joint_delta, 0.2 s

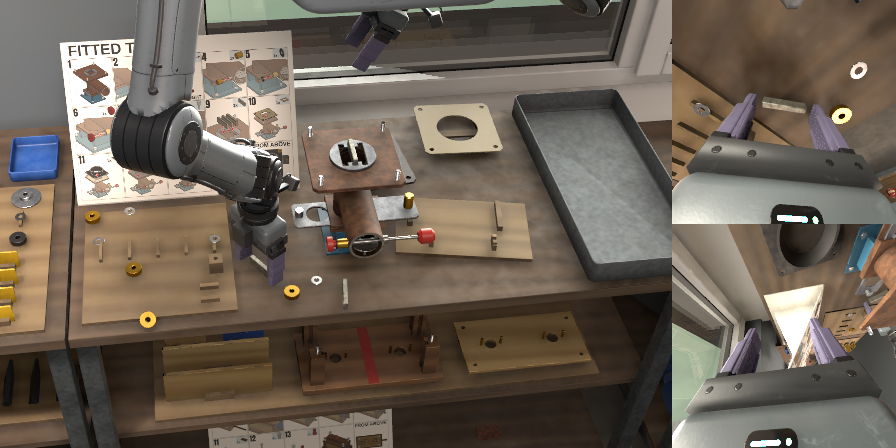R joints 22 26 -42 84 -66 -28 18, 412 -59 1027, 1 50 -86, -100 1 0, 70. L joints -35 14 -29 86 8 -49 149, 80 169 822, 0 -1 -100, -84 -55 0, 74. Torso joints 735. Base. Camera -1114 289 2075, 71 -15 -69, -17 -98 4

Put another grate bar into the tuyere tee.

L499498502500501500502460 B500500500
